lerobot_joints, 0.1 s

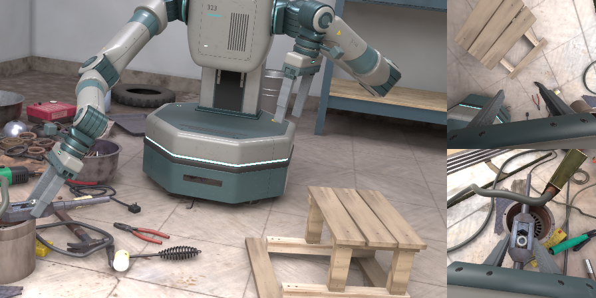R joints 57 15 -58 47 20 -75 81, 838 -314 171, 36 -41 -84, -76 -65 -1, 58. L joints 67 41 -47 98 83 -115 118, 609 278 454, -5 -13 -99, 93 -37 0, 92. Torso joints 152. Camera 2008 355 780, -94 -16 -30, -20 97 11
{"right_j1.pos": 56.8, "right_j2.pos": 15.4, "right_j3.pos": -57.6, "right_j4.pos": 47.5, "right_j5.pos": 19.5, "right_j6.pos": -75.2, "right_j7.pos": 80.7, "right_grip.pos": 45, "left_j1.pos": 67.3, "left_j2.pos": 41.3, "left_j3.pos": -46.6, "left_j4.pos": 97.9, "left_j5.pos": 82.9, "left_j6.pos": -115.4, "left_j7.pos": 117.8, "left_grip.pos": 72, "t1.pos": 152.2}

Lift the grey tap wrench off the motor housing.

{"right_j1.pos": 55.7, "right_j2.pos": 17.2, "right_j3.pos": -58.7, "right_j4.pos": 57.5, "right_j5.pos": 17.1, "right_j6.pos": -81.9, "right_j7.pos": 84.0, "right_grip.pos": 37, "left_j1.pos": 67.3, "left_j2.pos": 41.4, "left_j3.pos": -46.5, "left_j4.pos": 98.0, "left_j5.pos": 83.0, "left_j6.pos": -115.4, "left_j7.pos": 117.9, "left_grip.pos": 71, "t1.pos": 152.5}
